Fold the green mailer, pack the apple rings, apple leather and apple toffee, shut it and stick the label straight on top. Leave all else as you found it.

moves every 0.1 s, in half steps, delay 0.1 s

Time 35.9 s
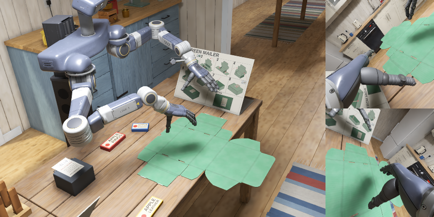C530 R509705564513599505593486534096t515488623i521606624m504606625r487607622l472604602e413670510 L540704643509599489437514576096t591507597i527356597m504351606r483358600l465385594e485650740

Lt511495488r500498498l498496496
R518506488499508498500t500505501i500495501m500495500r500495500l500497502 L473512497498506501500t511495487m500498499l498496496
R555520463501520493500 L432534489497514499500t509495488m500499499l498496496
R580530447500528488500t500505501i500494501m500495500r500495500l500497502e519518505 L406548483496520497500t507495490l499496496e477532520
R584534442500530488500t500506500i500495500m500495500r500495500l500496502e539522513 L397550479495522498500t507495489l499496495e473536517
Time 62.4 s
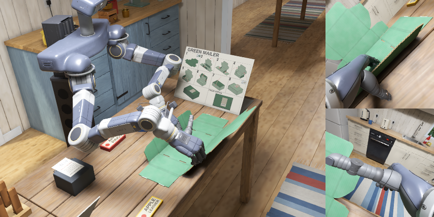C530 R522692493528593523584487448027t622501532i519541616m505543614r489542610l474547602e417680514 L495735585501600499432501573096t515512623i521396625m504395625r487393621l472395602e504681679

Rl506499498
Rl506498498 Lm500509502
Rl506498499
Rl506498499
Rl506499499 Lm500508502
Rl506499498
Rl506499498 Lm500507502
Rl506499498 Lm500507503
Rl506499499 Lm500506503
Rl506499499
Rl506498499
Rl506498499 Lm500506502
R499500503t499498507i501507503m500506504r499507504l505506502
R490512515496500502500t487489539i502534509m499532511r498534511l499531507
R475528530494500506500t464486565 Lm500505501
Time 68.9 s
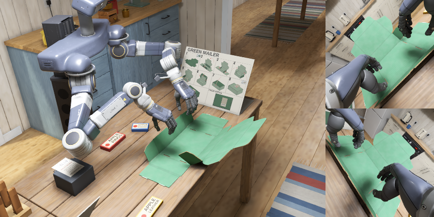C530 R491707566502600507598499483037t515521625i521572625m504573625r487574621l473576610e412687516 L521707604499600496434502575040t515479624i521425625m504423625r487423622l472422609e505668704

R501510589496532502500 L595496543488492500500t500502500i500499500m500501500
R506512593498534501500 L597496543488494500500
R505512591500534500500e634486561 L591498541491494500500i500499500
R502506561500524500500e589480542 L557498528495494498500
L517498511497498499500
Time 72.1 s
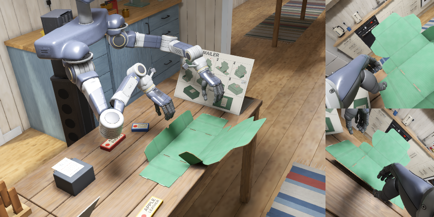C530 R492707587502600505589500455037t515521625i521572625m504573625r487574621l473576610e439675526 L550704611497599485427509568042t515481624i521425625m504424625r487424622l472423609e501665708

hold
R496498502
L496498502
hold
hold
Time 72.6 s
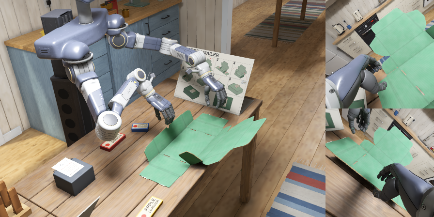C530 R492710587503600504590499456037t515521625i521572625m504573625r487574621l473576610e438676526 L552707611497599484426509567042t515481624i521425625m504424625r487424622l472423609e500665708

hold
R497498499 L497498499
hold
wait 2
R500534500t500506500i500496500m500495500r500496500l500497500
R501566497
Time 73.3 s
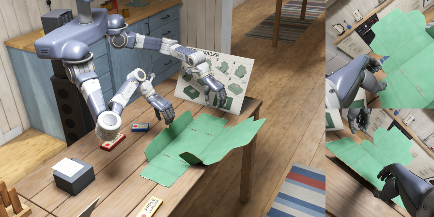C530 R492710587503600504590499456037t515521625i521572625m504573625r487574621l473576610e438676526 L552707611497599484426509567042t515481624i521425625m504424625r487424622l472423609e501665708

R503568494t500505500i500496500m500495500r500496500l500496500e476514497
R510552492t500505500i500496500m500495500r500496500l500496500
R513542491t500504500m500495500r500496500l500496500 L498498501
R513540491t500504500i500496500m500495500r500496500l500495500
R513540491t500504500i500496500m500495500r500496500l500495500
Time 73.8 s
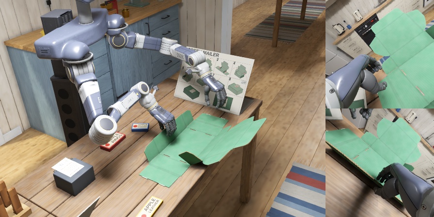C530 R495727585503600504590499456019t516530625i521565625m504563625r487566621l473568610e432680525 L552707611497599484426509567042t515481624i521425625m504424625r487424622l472423609e501665708

R513538491t499504500i500496500m500495500r500496500l500494500
R508524493t499505500i500496500m500495500r500496500l500494500
Rt500505500i500496500m500495500r500496500l500494500
Rt500500499i500496500m500495500r500496500l500494500
Rt500499500i500496501m500499500r500496500l500494500
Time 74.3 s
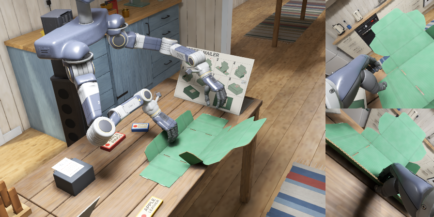C530 R497733583503600504590499456007t515536624i521559625m504557626r487560621l472559610e430681526 L552707611497599484426509567042t515481624i521425625m504424625r487424622l472423609e501665708

Rt500498500i500495500r500496500l500494499
Ri500498500m500498499r500495500
Rt501514495i499493497m500494498r500494500
Rt503529488i499486494m501491496r500495500
R496500502t505535482i498481491m501489495 L496498500
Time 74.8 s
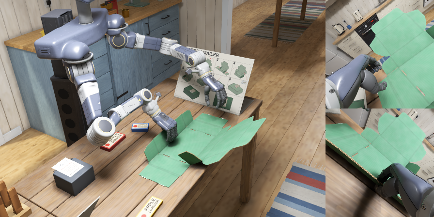C530 R497733583503600504590499456000t515540623i521555625m504554625r487552621l472553609e430681526 L552707611497599484426509567042t515481624i521425625m504424625r487424622l472423609e501665708

R483500502t504531484i498482491m501490495 L470498508500496500500e494500515
R463498504500498500500i498480490m500488494r501494497l500498500 L439498518500492500500e484506534
R452500504501494502500 L420498524500490500500e478514539
R451500502501492502500e477490483 L417498523500488500500e474518532
R453500501500492500500t503531483i496481491r501496498e477484483 L446498514e486512519
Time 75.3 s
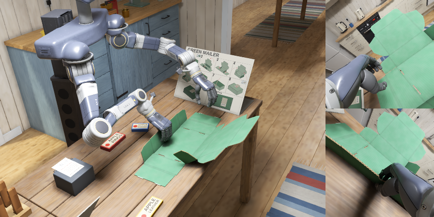C530 R488733584503600504591499459000t516541623i524554625m503552625r487550621l472551609e425681523 L537707615499599484421509561042t515481624i521425625m504424625r487424622l472423609e496668716

R454500500500490500500 L480500504
R470500499
hold
hold
hold
R498504501 L536514494498498501500
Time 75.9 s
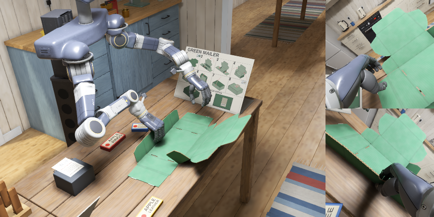C530 R482733584503600505593499463000t516541623i522555625m503552625r488550621l472551609e421678521 L534707616499599484421509561042t515481624i521425625m504424625r487424622l472423609e496669717

R497508499 L572528485496496502500
R497510499t502530484i497480490 L582536482496496502500e517502461
L574540482496498502500e517500461
L553548484498498501500
L528558485
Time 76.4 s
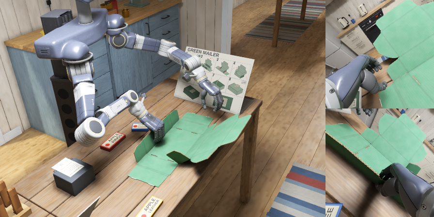C530 R482733584503600504593499463000t516541623i523555625m503552624r488550621l472551609e421678521 L550714612497598482419509559042t515481624i521425625m504424625r487424622l472423609e499669709

R498508501 L505564481
L493564479
L483554473
L476538470e496516477
L466508489497508499500e497502506
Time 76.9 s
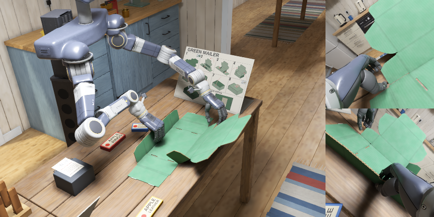C530 R482733584503600504593499463000t516541623i523554625m503552624r488550621l472551609e421678521 L552732605497598481419508558042t515481624i521425625m504424625r487424622l472423609e497677700

L457478513498518501500e494492535
L456460520500528500500
L457456510500534500500
L459458495500536500500
L456466483500534500500
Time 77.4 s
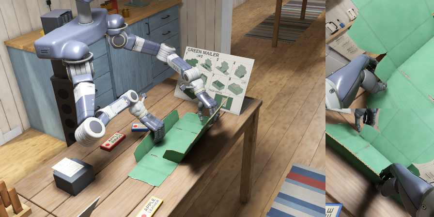C530 R482733584503600504593499463000t516541623i523554625m503552624r488550621l472551609e421678521 L541725607493598482434509574042t515481624i521424625m504424625r487424622l472423609e497673708

L458480470500534500500i501501500
Rt501530484i496480490m502489494 L459494459501536502500
L464508451501536502500
R496508502501498502500 L470516450500534500500i501502500e512502452
L482512467500522500500
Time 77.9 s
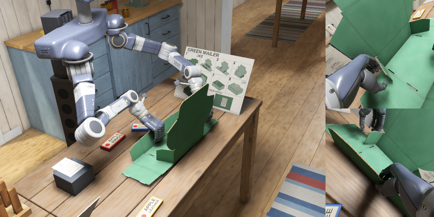C530 R482733584503600504593499463000t517541623i523555625m503551624r488547619l472551609e421678520 L531723598487598485461509592041t515481624i521425625m504425625r487424622l472423609e500672701

L495500491500504500500
L506474519500488500500
L514448538500478500500
Rt499530484i497478489m501491495 L519430542500474500500i500499500
L516424541502476499500e505456538
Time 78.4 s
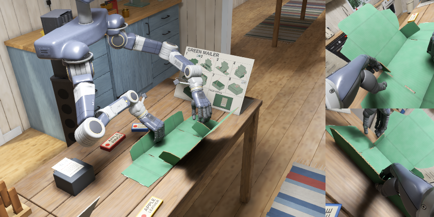C530 R482733584503600504593499463000t517541623i523555625m504551624r488547619l472551609e421678520 L531718599488598485458509591041t515481624i522426625m504425625r487424622l472423609e500670704

L500438550509490500500i499499500e502456537
L478460560514504501500e496464539
L461480570521514500500e491470542
L449494576525520500500e487472543
L442500580526524502500e485474543
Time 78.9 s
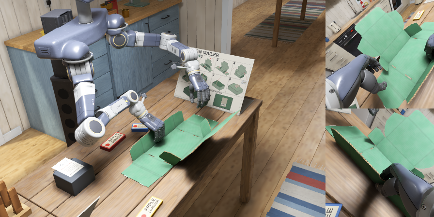C530 R482733584503600504593499464000t516541623i520555625m503551624r488547619l472551609e421678520 L528704617490599497455498589042t515481624i521425625m504425625r487424622l472423609e499658718

Rt499529485m502490495 L442502580526524502500e484472541
L442500580526524502500e483470539
L441500579526526502500
L441502579526526502500
L442502580528524501500
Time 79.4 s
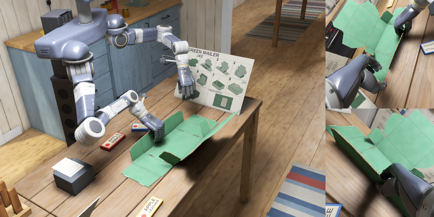C530 R482733584503600504593499464000t516541623i520555625m503551624r488547619l472551609e421678520 L512705640492597523476476594042t515481624i521425625m504425625r487424622l472423609e493651729

L440500581528524501500e477470533
L443500575526522502500e478470530
L466500546514514501500e487480514
L487502514505506502500
Rt498528485i500479490r500498499
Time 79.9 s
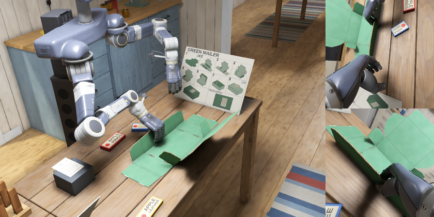C530 R482733584503600504593499463000t516541623i520555625m503552624r488547619l472551609e421679520 L500705658497591542493458591042t515481624i521425625m504425625r487424622l472423609e488645736

L501498497
hold
hold
Lt515488500i500484500m500509501r500509501l500513500
Lt516478498i500488501m500515495r499515496l500515499
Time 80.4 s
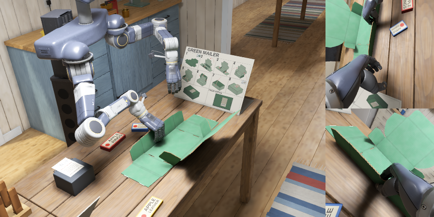C530 R482733584503600504593499464000t515541623i518555625m503552624r488547619l472551609e421679520 L501705658497591542493458590040t519479625i521421626m504427626r487426622l472426610e489645736

Lt514467488i501484499m500515494r500515496l500514499
Lt509465481i502484497m501514493r501515495l503513497
Lt505468477i502484497m501513492r502514493l504512496
Lt502474478i502484496m501513492r502513493l505512495
Lt500480481i502484495m500512491r502512492l505511494
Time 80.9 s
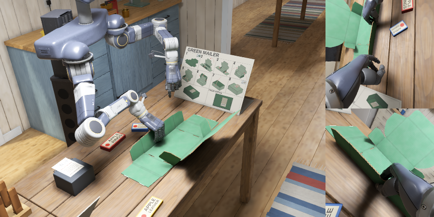C530 R482733584503600504593499464000t515541623i518555625m503552624r488547619l472551609e421679520 L501705658497591542493458590000t536429600i523394623m505451614r489452613l476449605e489645735

Lt499488487i502485493m500511490r501512491l504511494
Rt497528486r501497499 Lt500494494i501485492m500510489r501511490l504510493
Lt500498499i501487492m500509489r500510490l504509492
Lt503500499i501487491m500508489r502509489l506507492
Lt510499494i501490492m500507489r502508489l508505492
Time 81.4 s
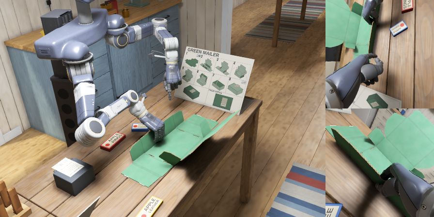C530 R482733584503600504593499464000t515541623i518555625m503552625r488547620l472551609e421679520 L501705658497591542493458590000t537416588i525370610m505468597r490469597l480468592e489645735

L501500497i501491492m500506489r502507488l507503493
L512504489502506499500t502501499i501492492m500503491r501506489l506502494
L523508480504512500500t497501502i501493492m500501493r500503491l505501495
L529512477504516500500m500499495r500501493l505500495
L529512477504516500500t496500501m500499495r499500494l504500495
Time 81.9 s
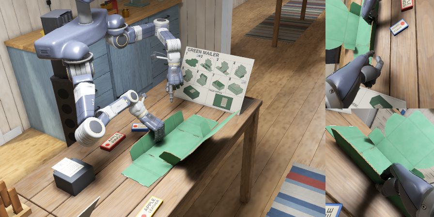C530 R482733584503600504593499464000t515541623i518555625m503552625r488547620l472551609e421679520 L505707654500590544500456590000t542417585i527358598m505472582r492476582l483472584e493646730

L528516480504514500500i500499499m500498496r499500494l504500495
L524522482504512500500m500498496r499499495l504500495
L516538487502510499500m500498496r500499495l503500495e512514480
L510554492m500498496r500499495l503500495e506520485
L510558492500504500500m500498496r499498496l502500495
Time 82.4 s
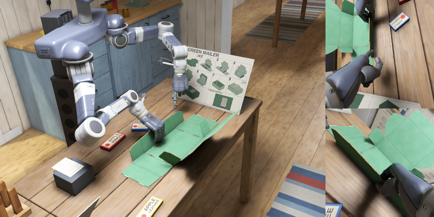C530 R482733584503600504593499464000t515541623i518555625m503552625r488547620l472551609e421678520 L511716650505588547509453588000t539416585i527357597m505469575r492474574l483473577e497649723

Rt497527486r500496498 L515552490500504500500m500498496r499498496l502500496
L530526476499506498500m500497496r499498496l501500496
L545500461499510498500m500497496r499498496l502499496
L548488451500516500500m500497497r499497497l502499496
L544486444500520500500i500499499m500497497r499497497l502499496e529492436
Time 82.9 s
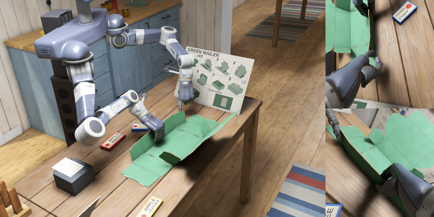C530 R483733584503600504593499464000t514541623i518555625m503552625r487546619l472551609e421678520 L521721642508588546517453587000t539416585i528358598m505465569r491471567l482472571e502653713

L533488436499524498500i499498498m500497497r499497497l501499496e528488430
L520492429499524498500i497497496m500497496r499497497l501499496
L501498428499524498500i496497495m500497497r499497497l501498496
L485506431500526500500i496497495r500497497l501498496
Rt496527486i501478490m501490495 L467512440500530500500i499497496r500497497l501498496
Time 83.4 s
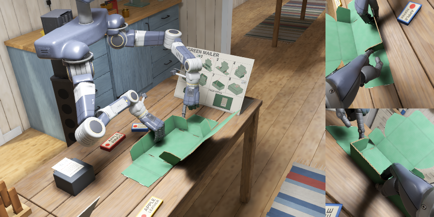C530 R483733584503600504593499464000t514541623i518555625m503552625r487546619l472551609e421678520 L525721624519588543536453580000t539416585i524356595m505460564r491466561l482470565e507653694

L452514454499530498500i502499499r499497497l501498496e504504461
L440516478499526498500i505502503l500498497
Ri499480490r501496498 L440514499500518500500i508505506l500498497
L461510508500510500500i508505506l500498497
L487500505t499501501i507505506l500498497
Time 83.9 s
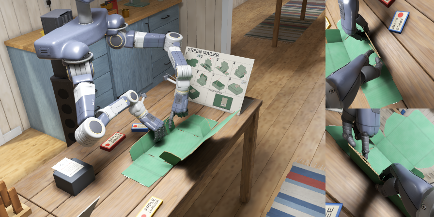C530 R482733584503600505593499464000t514540623i521554625m503550624r488545619l472551609e421678521 L512724618528588538551453572000t539416585i526358599m505460564r490462558l481467560e507654691

Rt496530484i499483492 L515474498501498502500i509504504r500500501l500498497
L537444496501492502500i509501500l500498497
L539424504498486501500i503496495l500498497e505460509
Ri501482492m502492496 L529426523496482500500i495492491l500497497e501460531
L511458558488474500500i492493492e489484579
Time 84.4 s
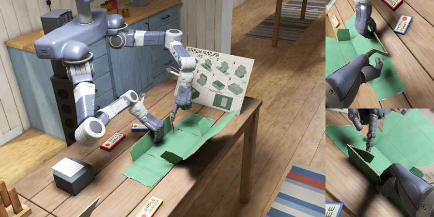C530 R482733584503600505593499464000t513540623i518554624m503550624r487546619l472551609e421678521 L519710619523589539544455578000t538417586i533357597m505460564r490462559l479464555e508647693

L498496588482466501500i494499498
L489520604478462501500i498502502
Rt497529485i501481491m501492496r502495498 L487528608476460502500i500502503e425546642
L485534604473462501500i500501502e404550636
Ri500482492m501493496r501495497 L487538596472464499500e388554619
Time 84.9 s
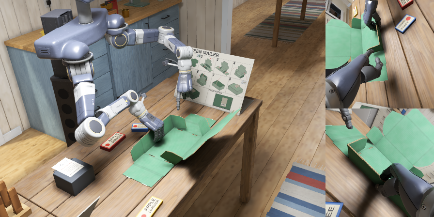C530 R482733584503600504593499464000t514539623i521554625m504550624r488546620l472551609e421678520 L517714645511596524514474596000t538417586i527356596m505460564r490462559l479463555e492656730

Ri498484492 L490550581468468495500e374566595
R500508500i498485493 L494562563463474491500e363578571
Ri499483492 L496574546460480486500e356590541
L499580530460484481500e362592510
Ri497486494r502496498 L505574513471488484500e405572489
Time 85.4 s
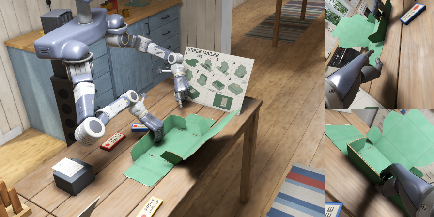C530 R482733584503600504593499463000t514539623i524553625m504550624r487545619l472551609e421678520 L516732660518598492491510599000t538417586i527356597m505460564r490462559l479463555e455678746

L510560501484494491500
L508536498
Ri497485493m501494497r501495497
hold
Rt497530484i498484492
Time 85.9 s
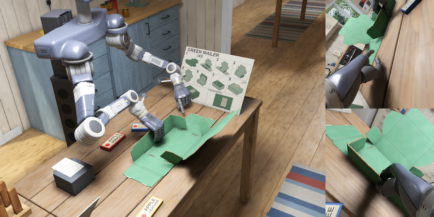C530 R482733584502600505593499464000t513540623i520554625m504551624r488546619l472551609e421678521 L518741660523596485488518598000t538417586i527356597m505460564r490462559l479463555e449685743

R501504497501500502500t498530485i500483492 L496498500500498500500
R503488494505500509500i501482491 L479500507500494500500
R507470492509502513500i503481491 L466500512500490500500
R510456492511500517500i501483492 L474498510
R511452491512500518500i498486494 L489498504
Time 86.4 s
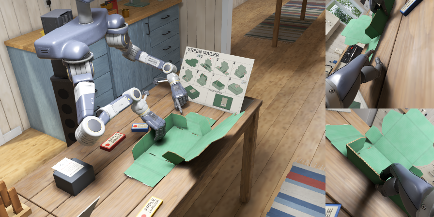C530 R483728583494599511593510464000t513540623i519553624m505551624r488546619l472551609e422675519 L513741662523596486484518597000t538417586i527356597m505460564r490462559l479463555e442685745

R515454490513500520500i501483492r501495496
R515458490513500520500t499529485i502481491e516472491 L504500498
R508474493509500511500e511480494 L517500486
Ri503480490r501495497 L534498474
Ri501481491 L542498468
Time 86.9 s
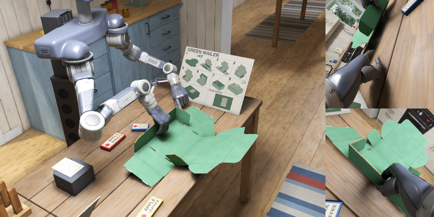C530 R486719582481596519591525465000t513540623i519554625m504551625r489547619l472551609e424670517 L517741659523596486484518597000t538417586i527356597m505460564r490462559l479463555e447686743

Ri501482491r500496497 L544498469
R498500501i499484493 L544500469
R496502502 L542500472499498498500
R491518505493500492500t500529485i501482491 L524498482
R484536509489500483500i502480490r501497498
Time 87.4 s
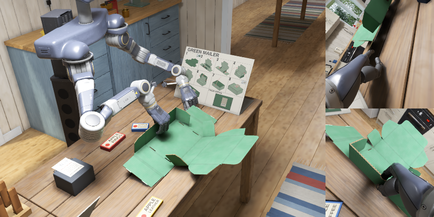C530 R485721582483597517591522465000t513540623i519554625m504551625r488546618l472551609e424671518 L528741651523596487483518597000t538417586i527356597m505460564r490462559l479463555e459687737

R481542511487500480500i501481491 L498498501
R483542511487500480500i499484492 L498498501i499500499
R487540509489500483500 Li499499497
R488536507491498487500e497514506 L499496498i498498497
R491530505495498491500e500508504 L495486496e509490504
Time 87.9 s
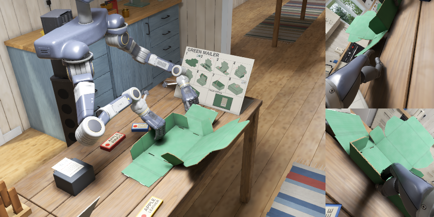C530 R483732584500600506593502463000t515540623i521555625m505551625r488546617l472551609e421678520 L528741651524596487483518597000t538417586i527357596m505460564r490462559l479463555e459687737

R495522503498500496500 L491474489501502502500i498499499
R496514500 L490460482505508504500i499501502
Rr501500500 L493448479508512510500i501504505
R497514499501498502500 L493444474511514512500i503505506
L491444471514516513500i504504504
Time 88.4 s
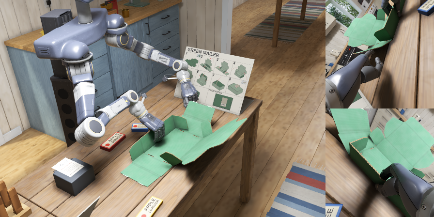C530 R482733584503600504593498463000t515540623i521555625m505551624r489546617l472551609e421678521 L525730647517598490490511599000t538417586i527360600m505460564r490462559l479463555e469680738

Rt505533482i498481492m500492496r499505503 L491446466514518513500i503500501e573448480
L490450462516518512500i501496496
L490454457515518510500i499491489
L491458455514518508500i496495494
L492464452516522507500i495495494
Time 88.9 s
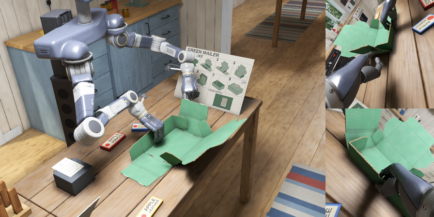C530 R482733583504600504593498463000t518540623i524555625m504550624r488550620l472551609e421678520 L523718638507600502505498600000t538417586i527359600m505460564r490462559l479463555e485669731

L492470448515524506500i496495494
L492476445512524505500i499495494e555464433
L497482445509526504500i504496494
L503492448502530504500i509496494
L508502452496530502500i512497494
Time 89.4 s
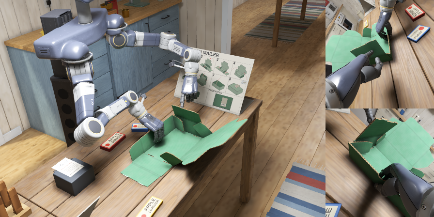C530 R482733583504600504593498463000t518540623i524554625m504550624r488550620l472551609e421678520 L521711624504599512528487595000t538417586i524356597m505460564r490462559l479463555e500660714

L504504470496518502500i512497494
L502502495i507496494
L511496528499498498500i500496494
L524492555499494498500i492495493e487494539
L530496566500490500500i488495493e482496546
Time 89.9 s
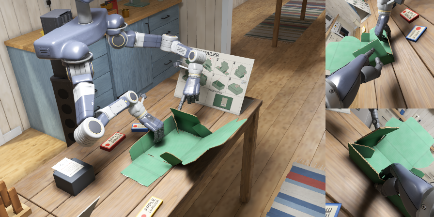C530 R482733583504600504593498463000t518540623i525554625m504550624r488550620l472551609e421678520 L524711622504599509537490592000t538417586i533353592m505460564r490462559l479463555e502661708

L530502566498490501500i488495493e480502543
L527516561496490502500i490496493
L525528557496488500500i497499497
L521540555494488501500i506501501
L518546554492488502500i512503505
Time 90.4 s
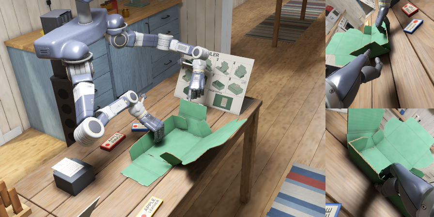C530 R482733583504600504593498463000t518540623i525554625m504550624r488550620l472551609e421678520 L532716640502600505527494596000t538417586i520351589m505460564r490462559l479463555e494665722

L518550554492488502500i512502503e467532527
L518546549492488502500i504501501e471526523
L510528531i499501501
Li497500500
hold
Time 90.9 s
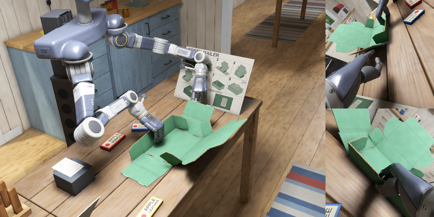C530 R482733583504600504593498463000t518540623i525554625m504550624r488550620l472551609e421678520 L535725650500600500519500598000t538417586i528356597m505460564r490462559l479463555e488671727

hold
hold
L500500500
L502500499
hold
hold
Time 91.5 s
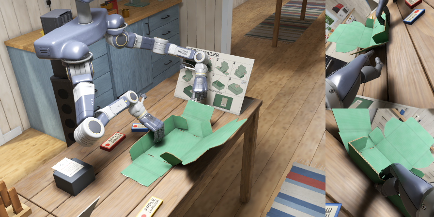C530 R482733583504600504593498463000t518540623i525554625m504550624r488550620l472551609e421678520 L536725649500600500520500598000t538417586i527355596m505460564r490462559l479463555e488671726

hold
R498512505t501518492i497490496m501496498
R498510505t500499500i500499500m500499500
R500508504t500499500i500501500m500501500r500502500l500502500
R500506504t500498500i501503500m499503500r500503500l500503500
R497500504t500498500i501504500m500505500r500505500l500505500
Rt499493500i500508500m500512501r500510501l500508500
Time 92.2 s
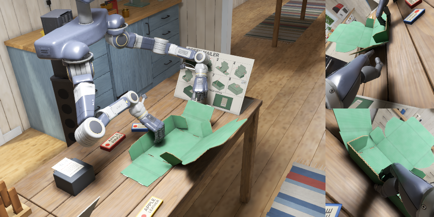C530 R482734584503600505593499464003t518537624i525557625m504552624r488553620l472553609e421679521 L536725649500600500519500598000t538417586i527355596m505460564r490462559l479463555e488671726

R498496501t498483500i499516499m500517501r500514501l499519501
R498492501t498478501i499521500m500518501r500522502l500525501
R495476503i498515500m500516500l500518500
R491460505t499492500i497507500m500511500r499512500l501510499
R489454506
